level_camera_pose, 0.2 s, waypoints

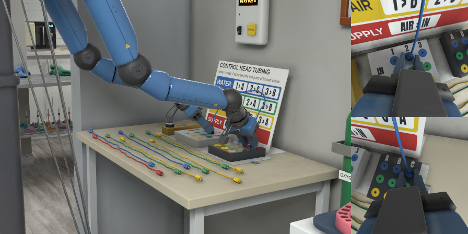R 254 413 1629, 38 75 55, 81 1 -58, 26. L 130 413 1850, 67 74 5, 8 0 -100, 26. Base. Camera 466, 0 20 98, 100 -1 0
R563603657538575555581501442026 L532603712567574505508500400026 B500500500

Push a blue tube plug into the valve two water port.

R558600650535580549584496446020 L522600713561579506502505400020 B500501500
